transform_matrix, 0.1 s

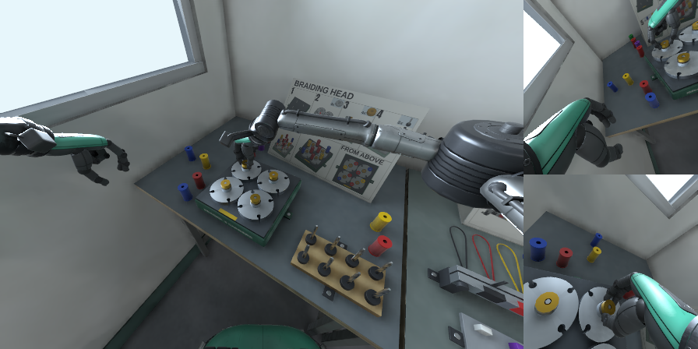R 586 61 91, -1 0 -100, 82 58 0, 18, tips 14 30 124, 25 63 125, 6 63 124, -9 41 57, -22 41 52. L 467 388 157, 0 0 -100, -96 26 0, 38, tips 15 -20 124, 24 -73 125, 6 -73 126, -10 -40 66, -21 -39 60. Base. Head 1 36. Camera 155 1 469, 71 1 -71, 2 -100 0
right matrix: -0.576 0.817 -0.005 0.586 0.817 0.576 0.004 0.061 0.007 -0.002 -1.000 0.091; gripper: 0.018; thumb: 0.014 0.030 0.124; index: 0.025 0.063 0.125; middle: 0.006 0.063 0.124; ring: -0.009 0.041 0.057; little: -0.022 0.041 0.052
left matrix: -0.265 -0.964 -0.004 0.467 -0.964 0.265 -0.004 0.388 0.005 0.003 -1.000 0.157; gripper: 0.038; thumb: 0.015 -0.020 0.124; index: 0.024 -0.073 0.125; middle: 0.006 -0.073 0.126; ring: -0.010 -0.040 0.066; little: -0.021 -0.039 0.060
base: 0.000 0.000 0.000
head: 0.017 0.628

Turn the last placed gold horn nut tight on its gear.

right matrix: -0.145 0.989 -0.006 0.587 0.989 0.145 -0.003 0.062 -0.002 -0.007 -1.000 0.090; gripper: 0.003; thumb: 0.017 0.053 0.116; index: 0.022 0.051 0.121; middle: 0.006 0.054 0.121; ring: -0.010 0.041 0.057; little: -0.022 0.042 0.051
head: 0.020 0.629
